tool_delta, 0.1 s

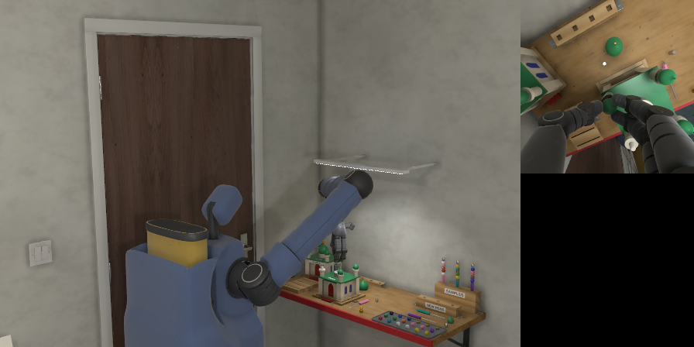R 354 882 2993, 0 100 0, 22 1 -98, 12, tips 0 -18 176, 15 16 177, -15 17 178. Base. Camera 1049, 0 16 99, 100 1 0

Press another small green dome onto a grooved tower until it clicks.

R501500508500500500488t500532482i500477490m500472486 B500500500
